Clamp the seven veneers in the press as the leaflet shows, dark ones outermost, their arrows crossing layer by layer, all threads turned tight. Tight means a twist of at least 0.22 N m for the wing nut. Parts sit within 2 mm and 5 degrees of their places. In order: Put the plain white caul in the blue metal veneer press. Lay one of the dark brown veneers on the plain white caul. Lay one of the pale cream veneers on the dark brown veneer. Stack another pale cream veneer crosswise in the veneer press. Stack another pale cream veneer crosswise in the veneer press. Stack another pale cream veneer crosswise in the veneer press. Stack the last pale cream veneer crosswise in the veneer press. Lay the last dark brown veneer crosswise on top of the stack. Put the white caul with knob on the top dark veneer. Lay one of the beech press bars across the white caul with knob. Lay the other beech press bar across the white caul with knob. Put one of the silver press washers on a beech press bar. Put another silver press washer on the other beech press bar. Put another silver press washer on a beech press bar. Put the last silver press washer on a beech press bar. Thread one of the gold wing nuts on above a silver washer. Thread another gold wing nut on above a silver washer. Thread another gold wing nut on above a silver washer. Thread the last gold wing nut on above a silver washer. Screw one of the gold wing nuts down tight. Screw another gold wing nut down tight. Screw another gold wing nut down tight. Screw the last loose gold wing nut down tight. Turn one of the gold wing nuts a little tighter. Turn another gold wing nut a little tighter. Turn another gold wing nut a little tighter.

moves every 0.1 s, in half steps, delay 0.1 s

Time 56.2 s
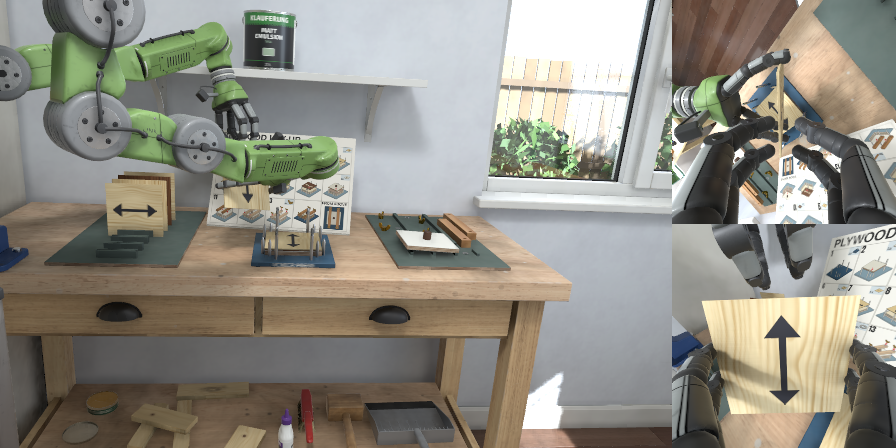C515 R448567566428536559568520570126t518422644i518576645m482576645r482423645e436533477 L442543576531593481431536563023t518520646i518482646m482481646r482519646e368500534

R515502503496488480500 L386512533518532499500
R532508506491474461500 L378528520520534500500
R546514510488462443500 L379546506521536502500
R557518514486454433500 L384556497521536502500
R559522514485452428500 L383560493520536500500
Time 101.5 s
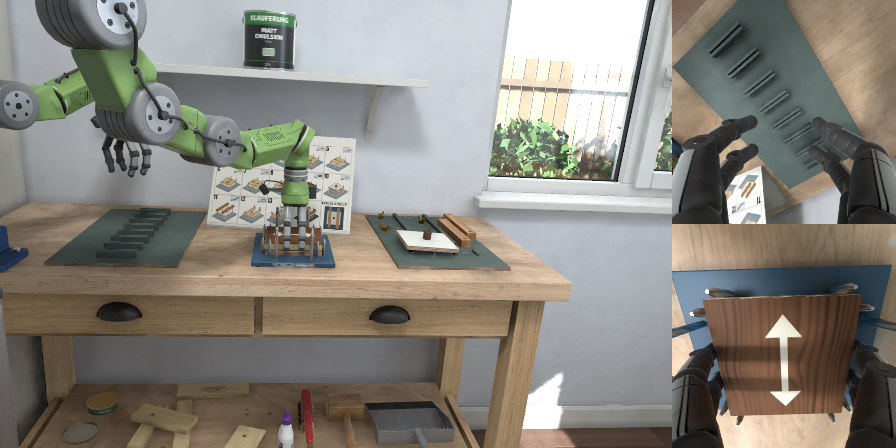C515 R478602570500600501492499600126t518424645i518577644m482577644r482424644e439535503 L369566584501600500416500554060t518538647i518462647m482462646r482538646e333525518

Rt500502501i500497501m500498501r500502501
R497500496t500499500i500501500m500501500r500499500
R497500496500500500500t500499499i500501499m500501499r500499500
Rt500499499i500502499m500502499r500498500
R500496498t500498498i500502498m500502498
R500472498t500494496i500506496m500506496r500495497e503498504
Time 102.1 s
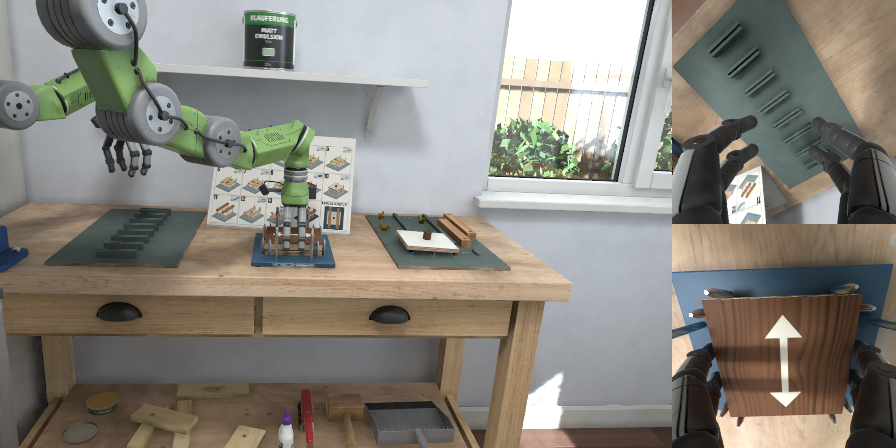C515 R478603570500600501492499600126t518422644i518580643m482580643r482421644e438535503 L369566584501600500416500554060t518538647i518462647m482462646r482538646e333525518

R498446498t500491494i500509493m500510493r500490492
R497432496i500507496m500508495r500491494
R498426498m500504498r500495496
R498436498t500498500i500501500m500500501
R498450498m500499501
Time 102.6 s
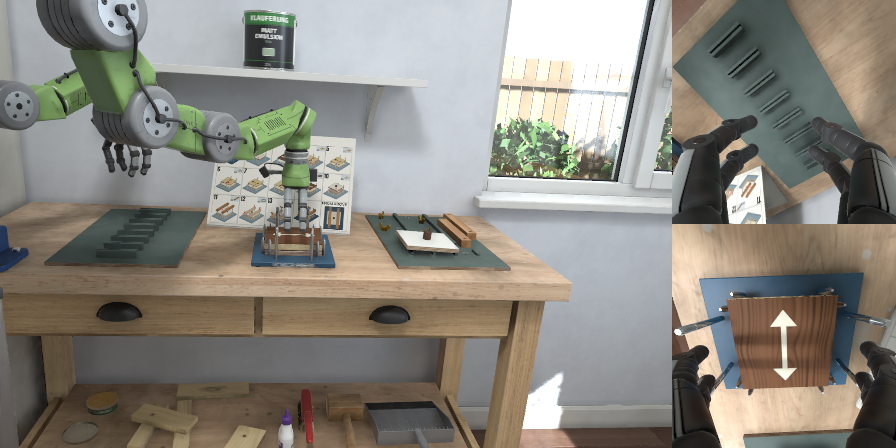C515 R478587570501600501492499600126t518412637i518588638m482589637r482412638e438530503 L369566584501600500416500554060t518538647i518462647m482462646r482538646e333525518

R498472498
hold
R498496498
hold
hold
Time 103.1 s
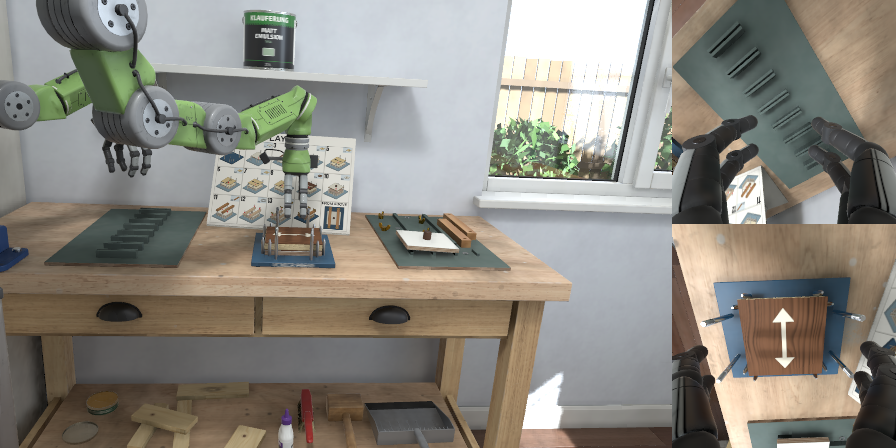C515 R478582570500600501492499600126t518412638i518588638m482588638r482412638e439529503 L369566584501600500416500554060t518538647i518462647m482462646r482538646e333525518

B499498502
B498495505
B496490509
B495486512
B493483516
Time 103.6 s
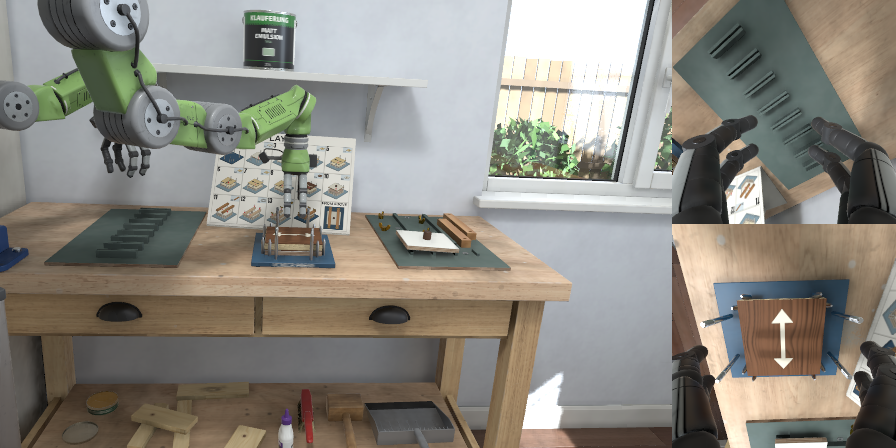C515 R478582571501600501490500600126t518412638i518588638m482588638r482412638e440529503 L368567583501600500415501552060t518538647i518462647m482462646r482538646e335525515

B492479520
B491475523
B490471526
B488468529
B487465533
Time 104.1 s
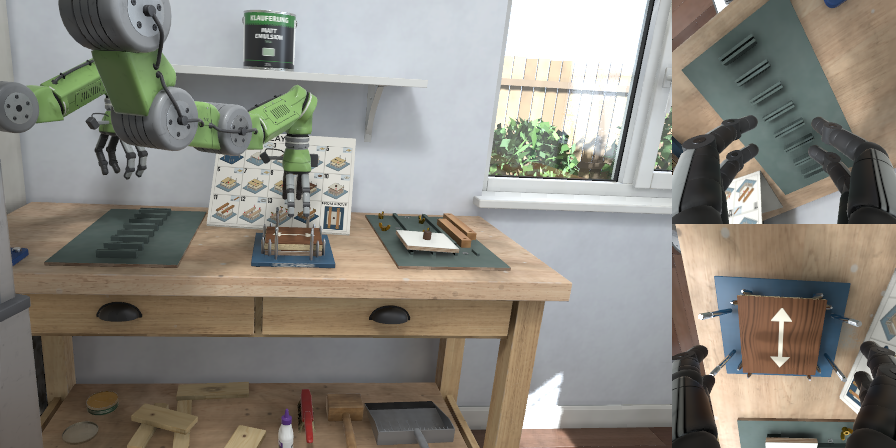C515 R478582572500600501482499598126t518412638i518588638m482588638r482412638e447529501 L368567574501600500410501545060t518538647i518462647m482462646r482538646e341525503

B486461536
B485458539
B484455542
B483452544
B482449546
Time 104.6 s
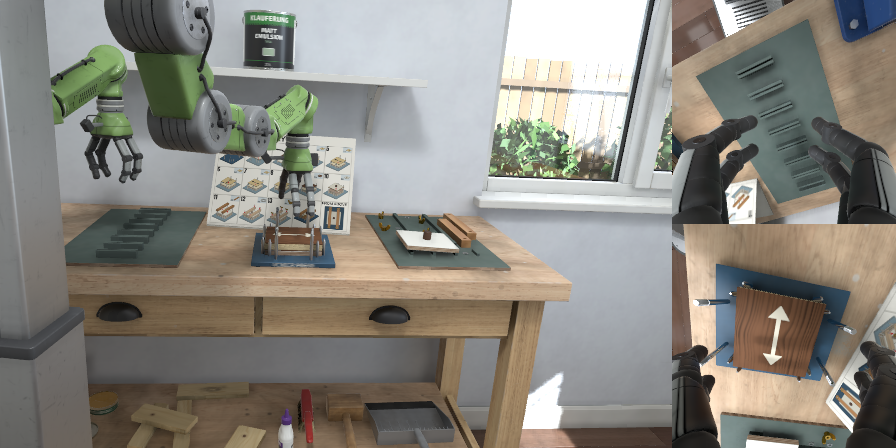C515 R478582574500600501468499595126t518412638i518588638m482588638r482412638e459529500 L369566561501600500405501531060t518538647i518462647m482462646r482538646e353525486

B482447548
B481444551
B480442553
B480441555
B479439556
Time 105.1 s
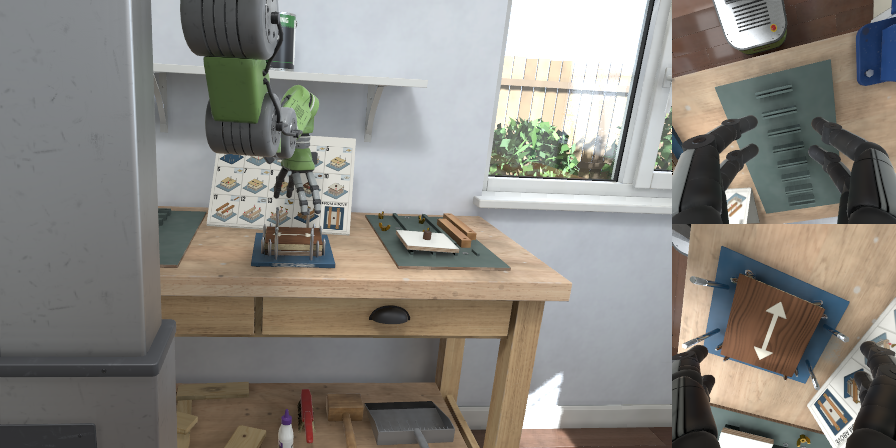C515 R478582578500600501450499587126t518412638i518588638m482588638r482412638e473529501 L374566543501600500401501512060t518538647i518462647m482462646r482538646e373525467

B479437557
B478436558
B478435560
B478434561
B478434561
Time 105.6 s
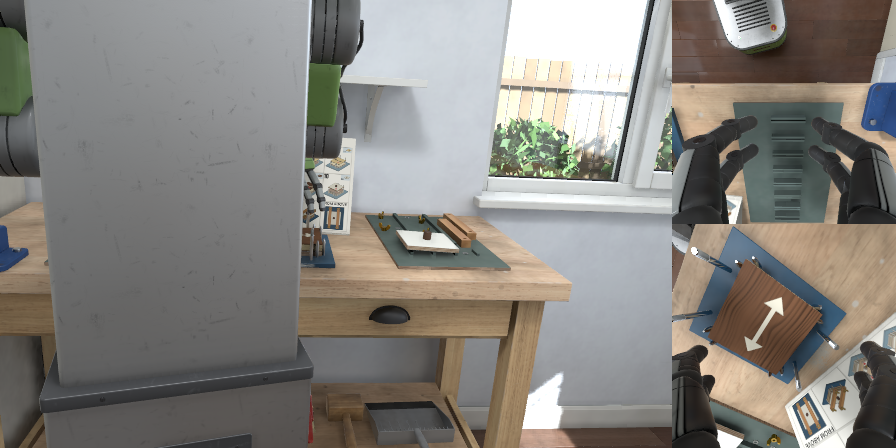C515 R477582581500600501434499575126t518412638i518588638m482588638r482412638e487529504 L382566526501600500400501492060t518538647i518462647m482462646r482538646e394525453

B478433561
B478433560
B478434560
B478434560
B478435560
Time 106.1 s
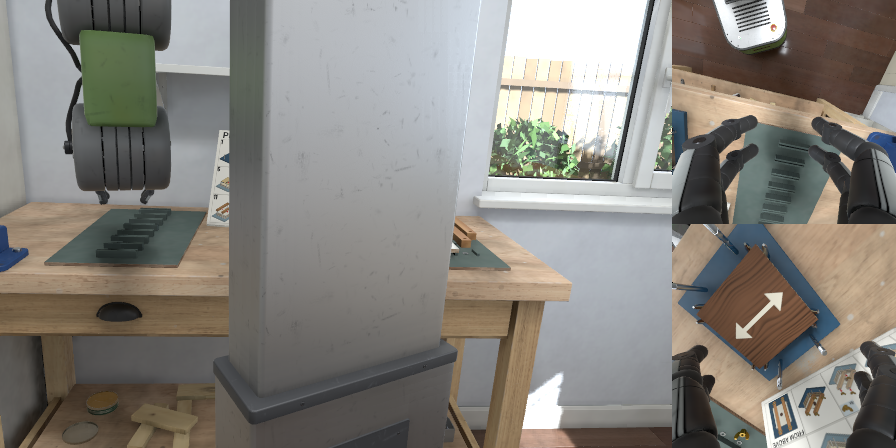C515 R476582585500600501418499557126t518412638i518588638m482588638r482412638e502529513 L396566510500600500405501469060t518538647i518462647m482462646r482538646e424525441

B478436559
B479437558
B479438557
B479440555
B480442553
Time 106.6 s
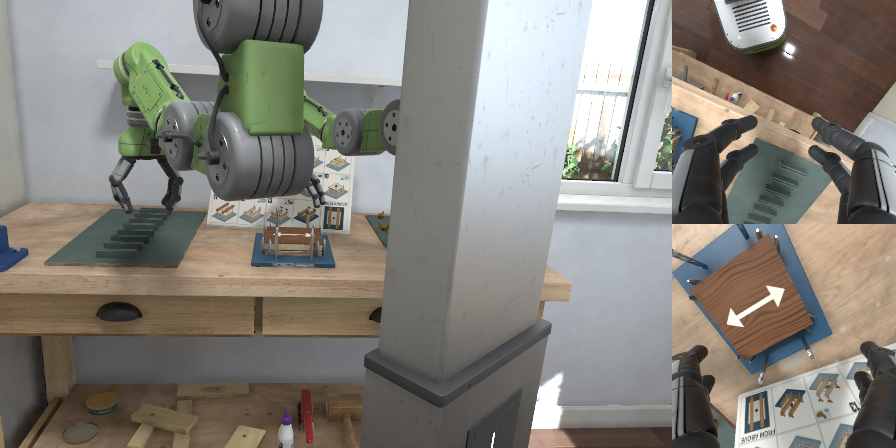C515 R473582588500600501407499537126t518412638i518588638m482588638r482412638e515529523 L412566496500600501414501448060t518538647i518462647m482462646r482538646e455525436

B481444551
R500498498 B481446550
B482448548
B483451545
B484454542
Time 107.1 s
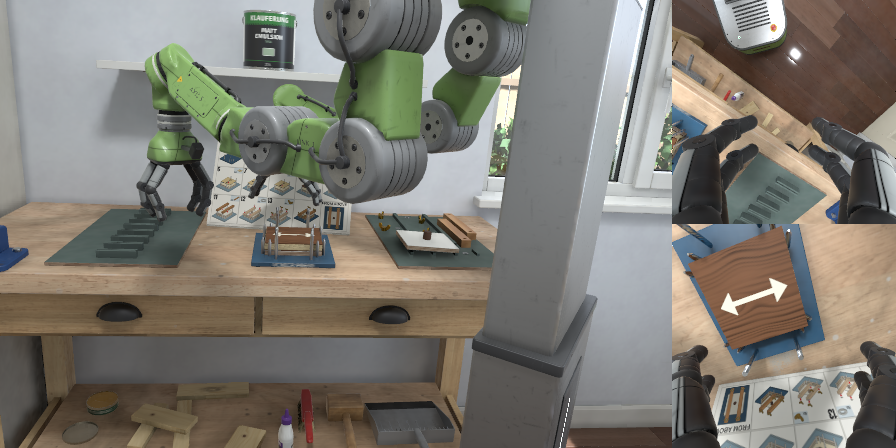C515 R470582591499600500401499517126t518412638i518588638m482588638r482412638e526529537 L430566488500600501427500431060t518538647i518462647m482462646r482538646e487525438

B485457539
B486460536
B487464534
B488468531
B489471527
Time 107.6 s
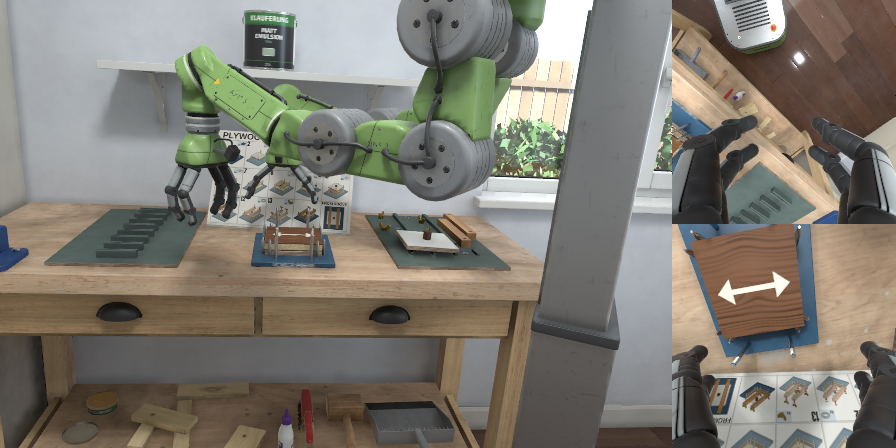C515 R468583592499600500400499503126t518412638i518588638m482588638r482412638e530529546 L443566485500600500438500422060t518538647i518462647m482462646r482538646e506525443

B490474523
B491478520
B493481517
B495485514
B496489510
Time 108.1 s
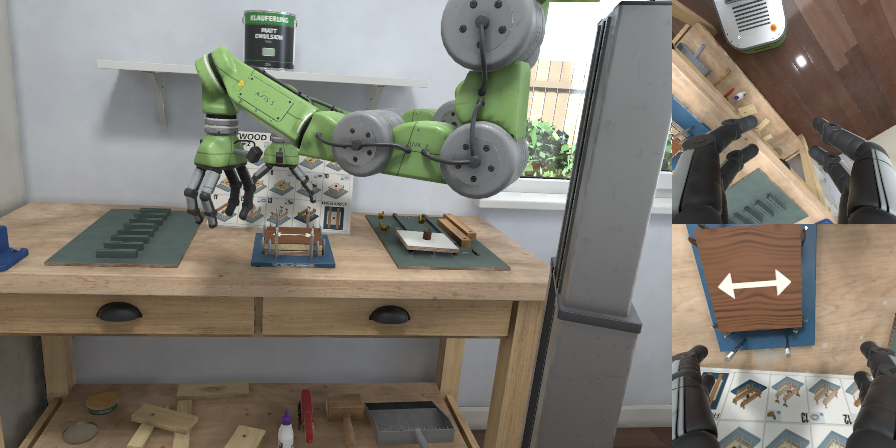C515 R467582593499600500400499495126t518412638i518588638m482588638r482412638e532529552 L450566484500600500444500417060t518538647i518462647m482462646r482538646e515525447

B497494506
hold
hold
hold
hold
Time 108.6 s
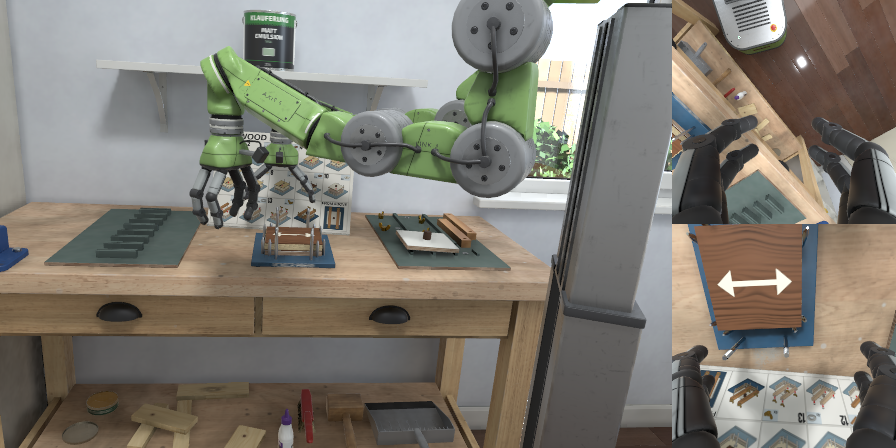C515 R466582592499600500400499493126t518412638i518588638m482588638r482412638e533529552 L451566483500600501446500416060t518538647i518462647m482462646r482538646e517525447

hold
hold
hold
hold
R530500476500512500500 L505502495
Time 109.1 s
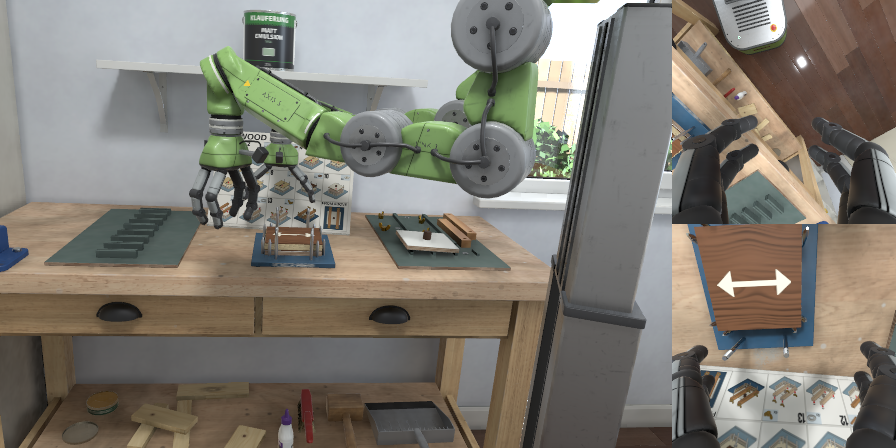C515 R466582593499600500400499493126t518412638i518588638m482588638r482412638e533529552 L451566483500600500446500416060t518538647i518462647m482462646r482538646e517525447

R561502452500526500500 L509506492
R586504436500538500500 L514506489
R599504429500544500500 L516506489
R613506441498550498500 L517510491
R619504462495554497500 L515512491
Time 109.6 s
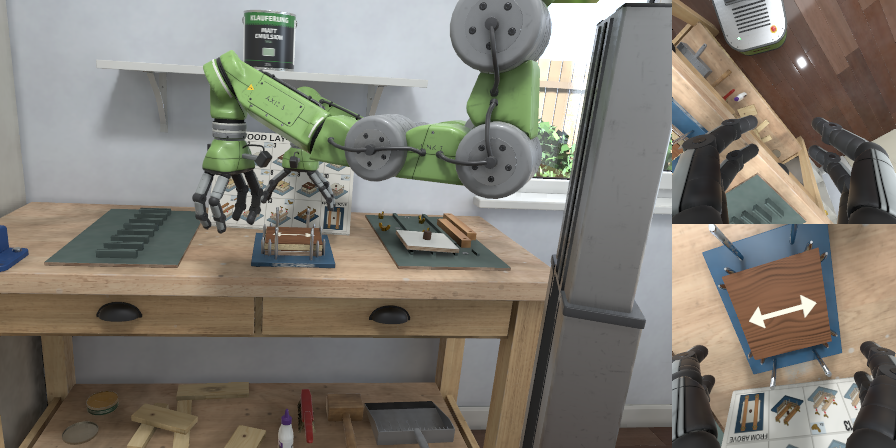C515 R483583580498600501402498519126t518412638i518588638m482588638r482412637e550536541 L453568482500600501446500416060t518538647i518462647m482462646r482538646e519526446

R616502503496554499500 L515512491
R613500543498552498500 L517514491
R609496566498550498500 L519514491
R605494573498550498500 L520516488
R608494570498550498500 L520516488
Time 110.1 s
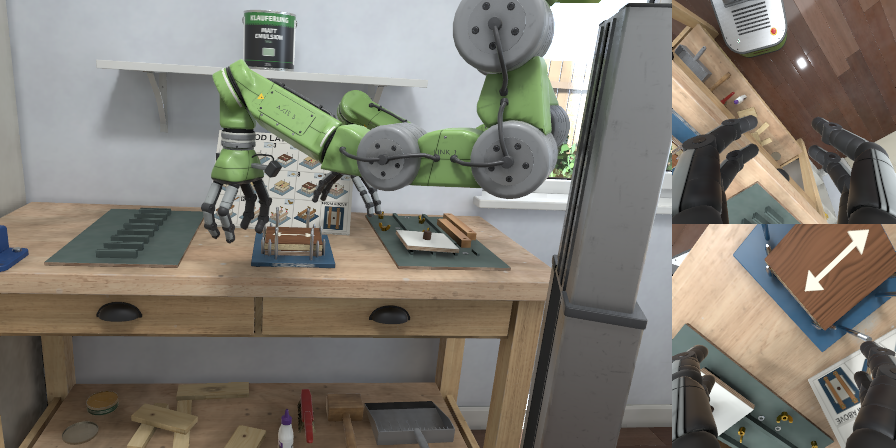C515 R516583587497600500426498567126t518412638i518588638m482588638r482412637e572537534 L458572479500600501446501416060t518538647i518462647m482462646r482538646e525530443

R614496559498550498500e527506501 L518514489e509504494
R621500529498552500500 L518512489e513510494
R626506500498552500500 L516512489
R625508473500550500500 L514510489
R618512458500546500500 L512510490
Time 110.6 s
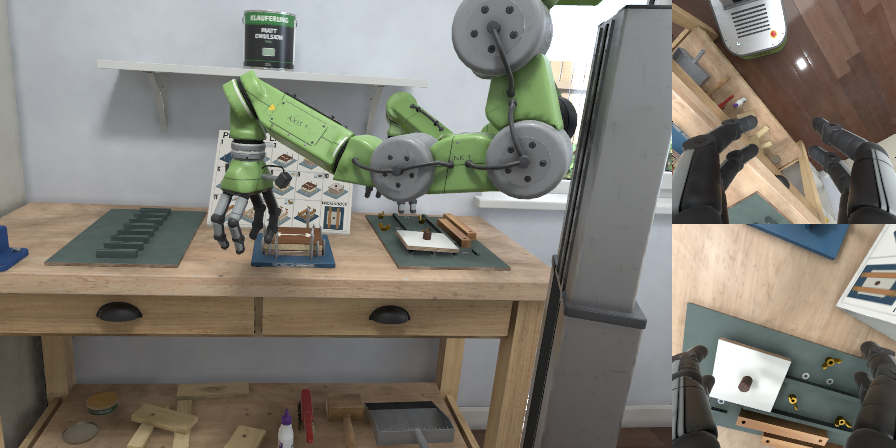C515 R548584596495600498465500594126t518412638i518588638m482588638r482412637e582538527 L463576477500600500446500416060t518538647i518462647m482462646r482538646e529533441

R500498500500500500500 L500500498
hold
hold
hold
hold
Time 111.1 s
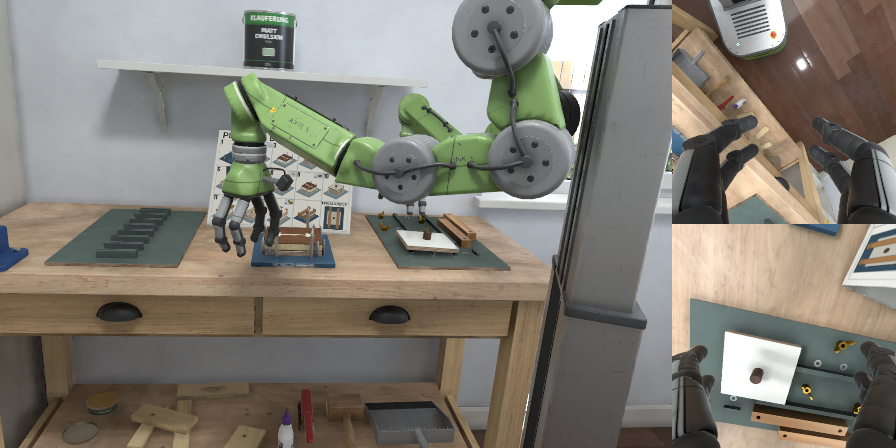C515 R548584596495600498466500594126t518412638i518588638m482588638r482412637e581538527 L463577477500600500446500416060t518538647i518462647m482462646r482538646e529533441

hold
Re498514502 Le498498500
hold
hold
hold
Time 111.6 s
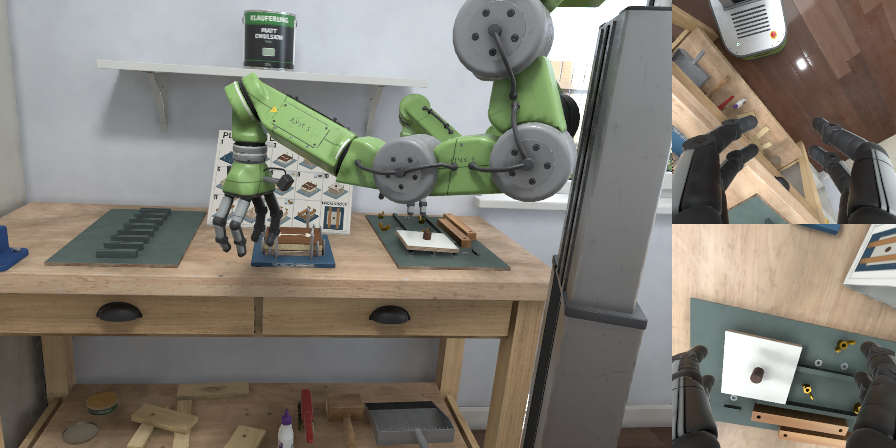C515 R549584595495600499466500594126t518412638i518588638m482588638r482412637e581540527 L463577477500600501446500416060t518538647i518462647m482462646r482538646e529533441

R502498498
hold
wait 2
B499503501
B496513503
B492526506
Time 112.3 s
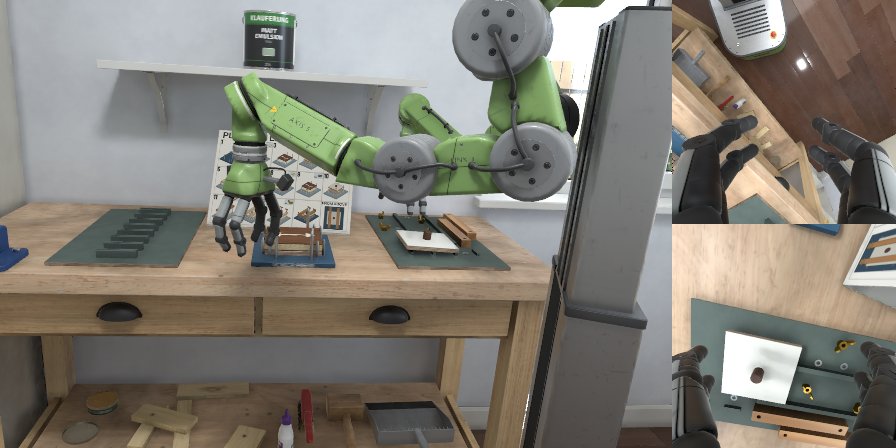C515 R548584595495600498466500594126t518412638i518588638m482588638r482412637e581539525 L463577476500600500446500416060t518538647i518462647m482462646r482538646e529533438

B490535509
B490534509
R500494490502500500500 B493524506
hold
R504510520
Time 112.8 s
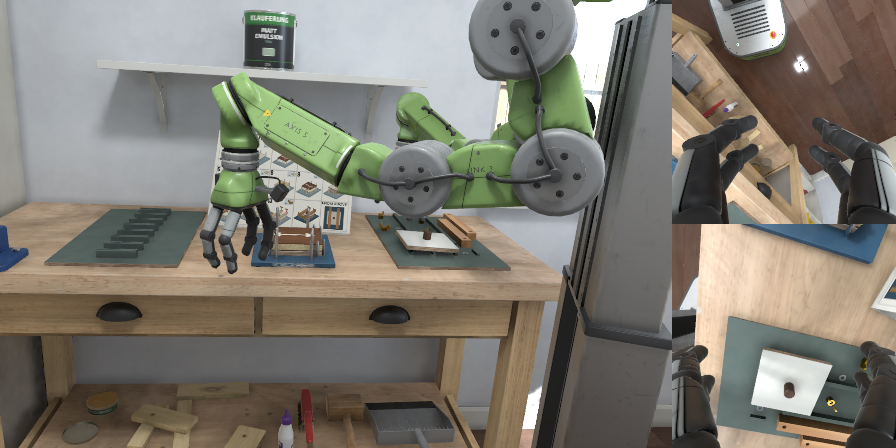C515 R544582574495600500464498593126t518412638i518588638m482588638r482412637e579539510 L462577453500600502448502415060t518538647i518462647m482462646r482538646e529533422

hold
hold
hold
hold
hold
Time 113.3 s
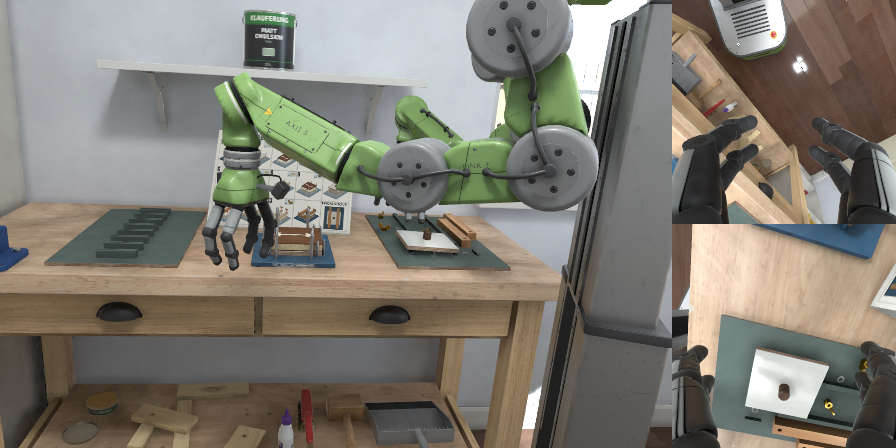C515 R545585580495600498464500593126t518412638i518588638m482588638r482412637e579539511 L462577459500600500448500415060t518538647i518462647m482462646r482538646e529533423

hold
hold
hold
R519502527500508500500
R536502542500516500500e495504527
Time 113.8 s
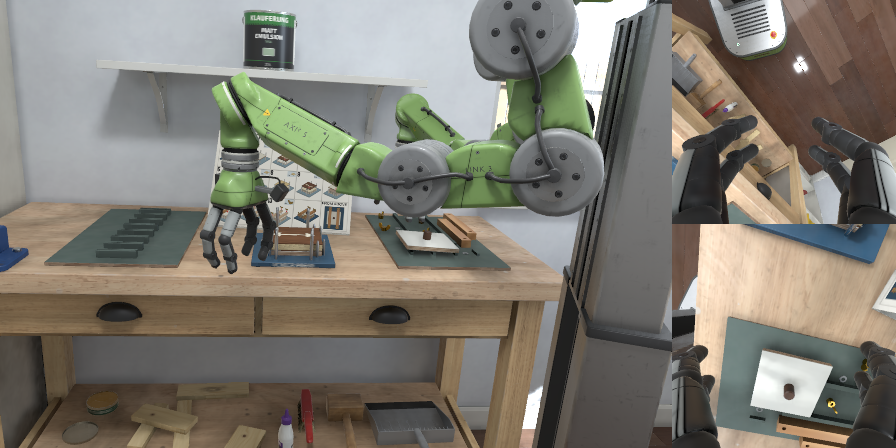C515 R545584579495600498465500594126t518412638i518588638m482588638r482412637e579539512 L462577457500600500448500415060t518538647i518462647m482462646r482538646e529533423

R554506539500522500500e498510525 Le500500500
R565512531500524500500
R565514521500522500500
R557514512500518500500
R546518506500514498500
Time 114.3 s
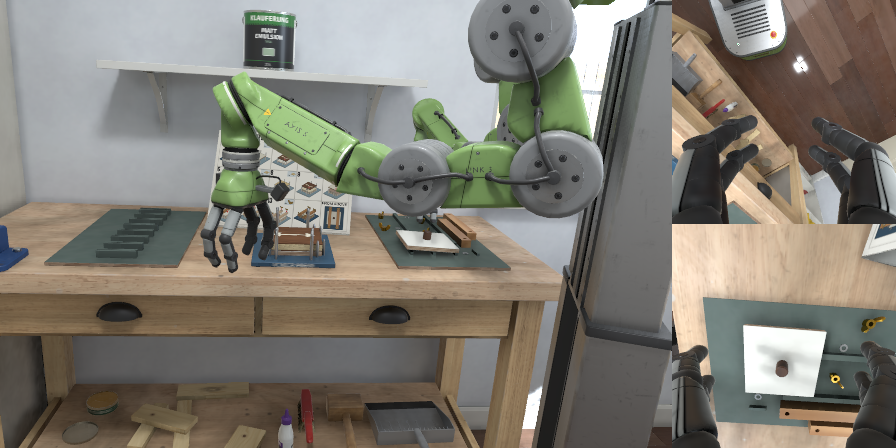C515 R560587588494600498484501599126t518412638i518588638m482588638r482412637e580541516 L462576457500600501448501415060t518538647i518462647m482462646r482538646e529533423

R537520503502512498500
R523518502
R508514499
R502508498
hold
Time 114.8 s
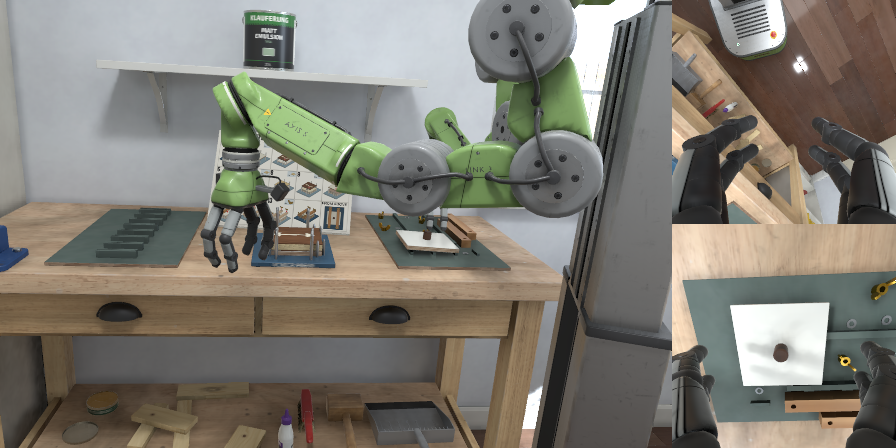C515 R566592589495600499491501600126t518412638i518588638m482588638r482412637e580544515 L462577457500600501448500415060t518538647i518462647m482462646r482538646e529533423

hold
hold
hold
R501516494
R498532490
R497540492
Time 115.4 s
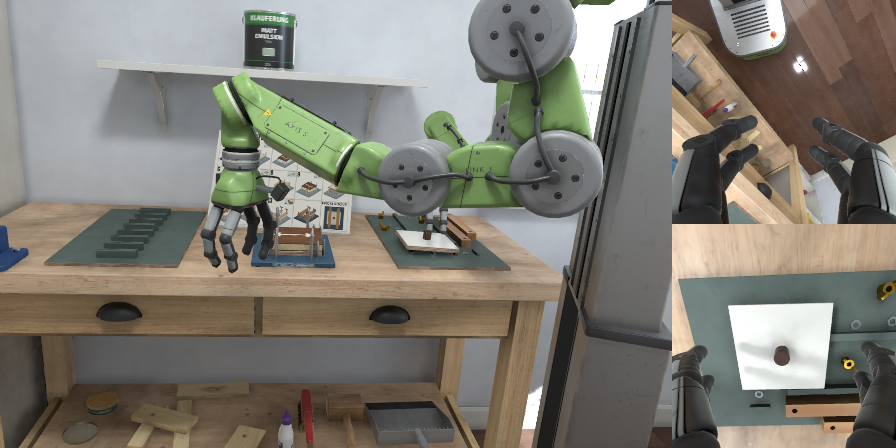C515 R566595588495600499491501600126t518412638i518588638m482588638r482412637e581545514 L462577457500600501448500415060t518538647i518462647m482462646r482538646e529533423

R497540496500500502500
R500538498
R502532498
R502518498
hold
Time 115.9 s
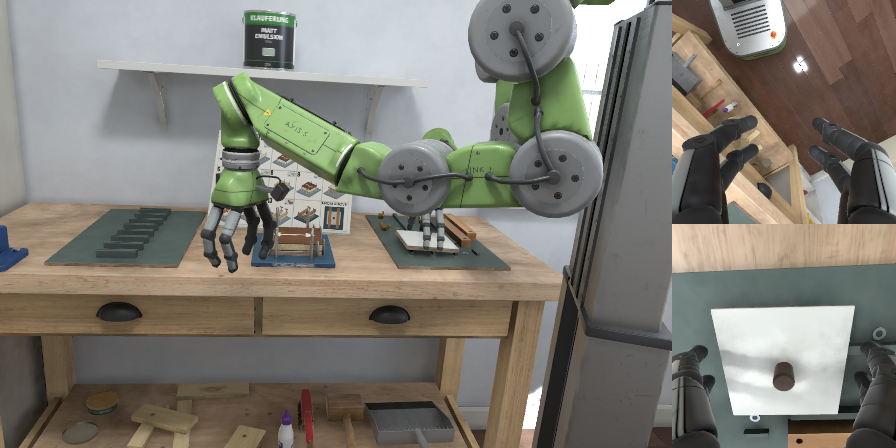C515 R566605588495600499491501600126t518412638i518588638m482588638r482412637e581549513 L462576457500600501448500415060t518538647i518462647m482462646r482538646e529533423

hold
hold
R500498498500502500500t500507505i500494504m500494504r500505504
Rt500513508i500488507m500488507r500510507
Rt500513508i500488508m500488508r500512508
Rt500511504i500489505m500489505r500513506
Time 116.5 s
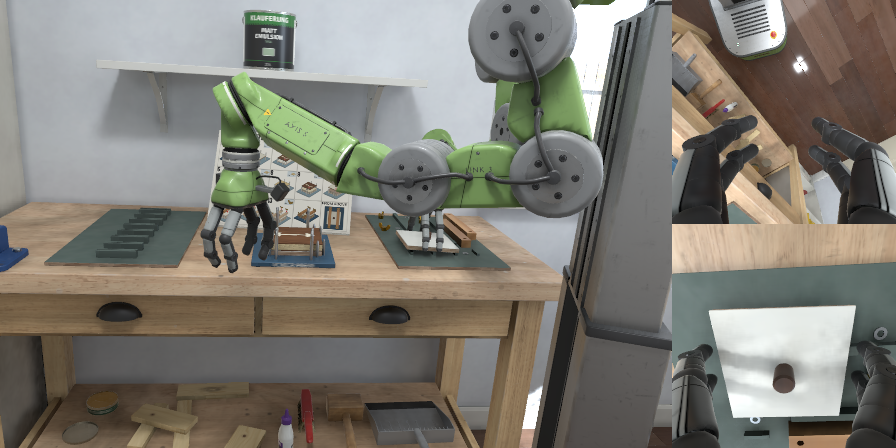C515 R565605588495600499492501600126t518418642i518583641m482583641r482415640e581549513 L462577457500600501448500415060t518538647i518462647m482462646r482538646e529533423

R502498498500498500500t500499499i500500499m500499500r500502501
Rt500503500i500492502m500491502r500508502
Rt500510503i500482505m500481505r500518505
Rt500515505i500477507m500476507r500524507
Rm500478506r500523506
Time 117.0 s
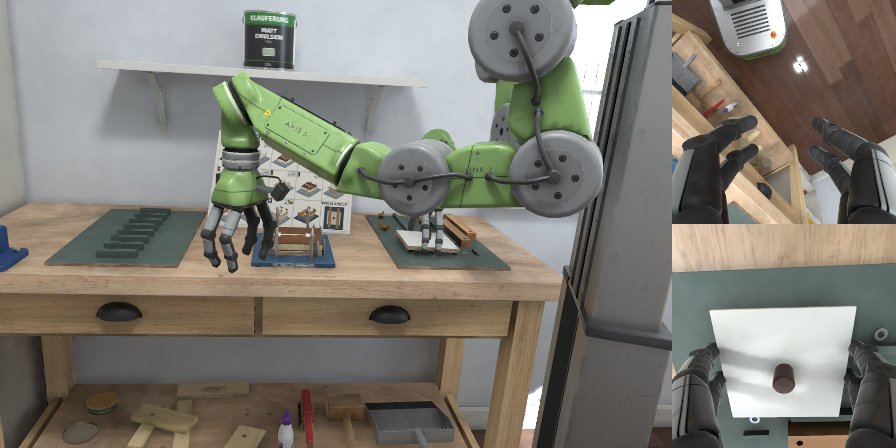C515 R565605588495600499491501600126t518424645i518576644m482576644r482424645e581549513 L462576457500600500448500415060t518538647i518462647m482462646r482538646e529533423

Rt500514504
hold
R502500500
Rt500512504i500482506m500481506r500520506
Rt500509503i500486505m500485505r500516505
R502496498t500507502i500490503m500489504r500512504
R502484498t500506502i500491503m500490504r500511504
